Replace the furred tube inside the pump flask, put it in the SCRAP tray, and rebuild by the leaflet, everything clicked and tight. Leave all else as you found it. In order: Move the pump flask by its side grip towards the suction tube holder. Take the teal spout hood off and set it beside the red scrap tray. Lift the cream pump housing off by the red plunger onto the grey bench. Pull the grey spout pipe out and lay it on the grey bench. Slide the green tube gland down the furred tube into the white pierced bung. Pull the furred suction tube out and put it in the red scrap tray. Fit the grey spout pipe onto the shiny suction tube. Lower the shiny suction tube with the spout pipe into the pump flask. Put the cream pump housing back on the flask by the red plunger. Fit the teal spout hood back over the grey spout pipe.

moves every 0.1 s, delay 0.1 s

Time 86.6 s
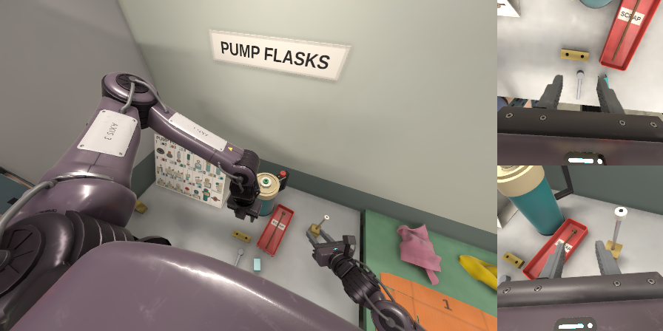C551 R565665306481556581598509517044e614591192 L496662317500600500593500463050e438552336

R538476502516481500500 L494544477e502543497
R529482503513485500500 L493545478e499543494
R518487502509491500500 L493545479
R507493501504495500500 L492543479e501536491
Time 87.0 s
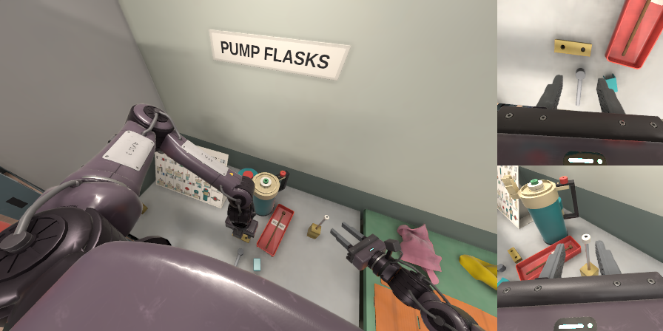C551 R581655307458537583590502544044e619579191 L493682308499600500593501463050e439569335

L493538481e499534489
L494529485
L497518490
L499508495
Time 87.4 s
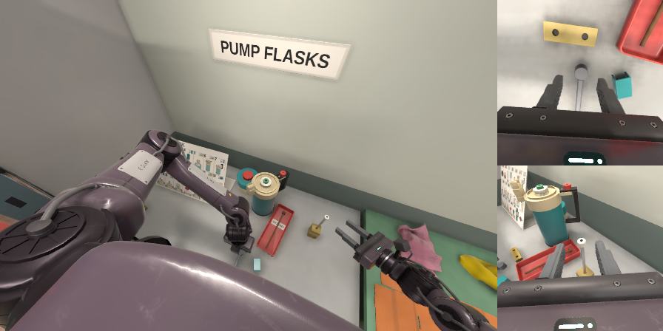C551 R584653308454534582588500548044e620578192 L491699300499600500593501463050e440583331

L499502498
hold
hold
hold
hold
